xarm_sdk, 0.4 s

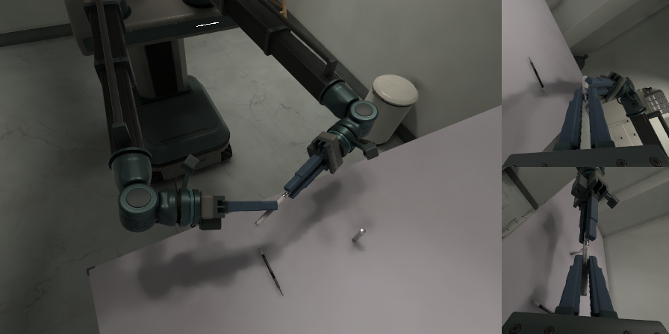R 973 -37 128, 28 94 -19, 52 2 86, 9. L 962 21 134, 34 -93 -17, -37 -29 88, 8. Camera 1186 -230 643, -49 32 -81, 44 89 8
right.set_servo_cartesian([973.0, -37.3, 127.8, 102.8, -28.6, 157.2])
right.set_gripper_position(100)
left.set_servo_cartesian([961.8, 20.7, 134.1, 100.8, -26.2, 15.1])
left.set_gripper_position(88)

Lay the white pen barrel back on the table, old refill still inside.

right.set_servo_cartesian([973.1, -37.6, 129.1, 102.6, -28.7, 157.3])
right.set_gripper_position(0)
left.set_servo_cartesian([961.7, 20.9, 133.6, 100.3, -14.7, 17.2])
left.set_gripper_position(248)
